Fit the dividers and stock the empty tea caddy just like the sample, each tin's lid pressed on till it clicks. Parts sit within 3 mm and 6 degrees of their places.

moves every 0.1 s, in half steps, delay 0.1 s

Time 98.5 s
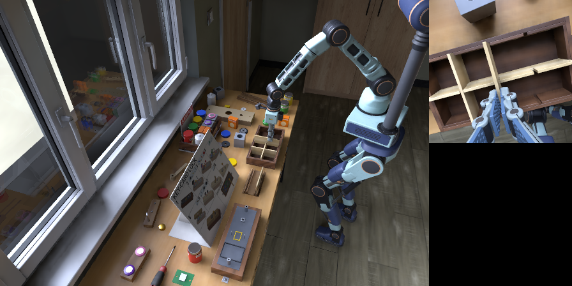C542 R563784580501600499532501595004e622651591

R501502504
R504502503
R502500498
R503502496
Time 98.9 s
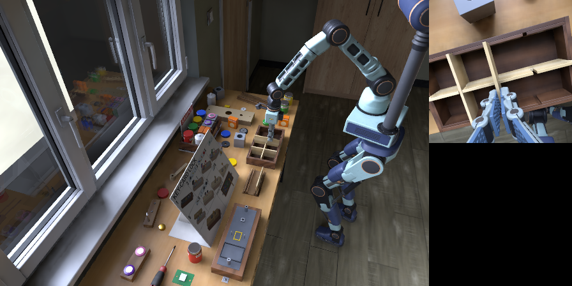C542 R563784580500600499532501595004e622651591

R500508498
R498516500
R498522502
R500524500
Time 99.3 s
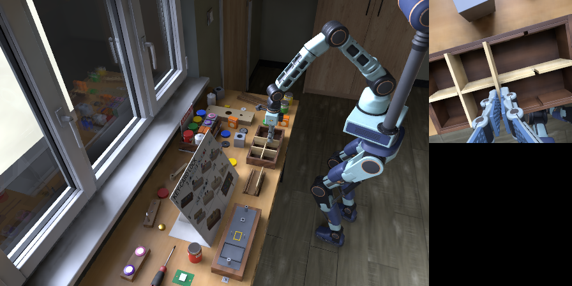C542 R563787580500600499532501595004e621652590

R500518500
R500512500
R500506500
hold
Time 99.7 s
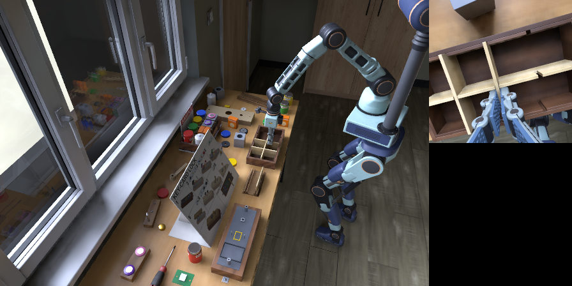C542 R563790580500600499532501595004e619654590

hold
R500502500500500500510
R500502500500500500508
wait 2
R500488498500502500500
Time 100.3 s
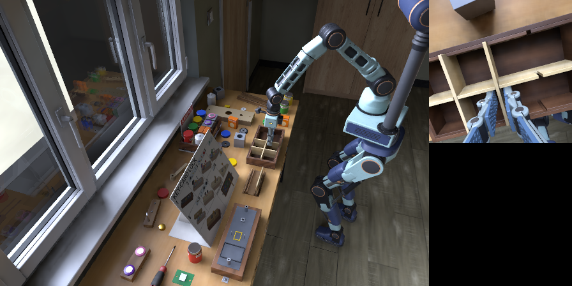C542 R563790580500600499532501595014e619654590

R500468498500506500500
R496452485500514500512
R487446464502526500500
R482456449502534500500
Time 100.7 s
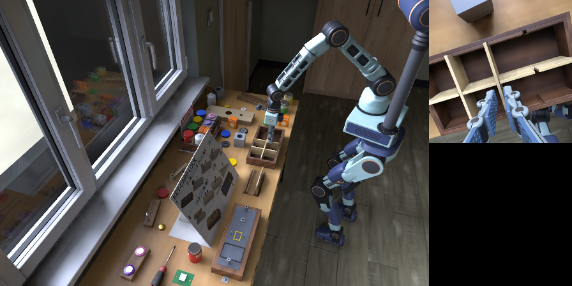C542 R562784579500600499537501593016e622651589

R481468442500538500500
R482478445500538500500
R482486447502536500500
R482490447500538500500
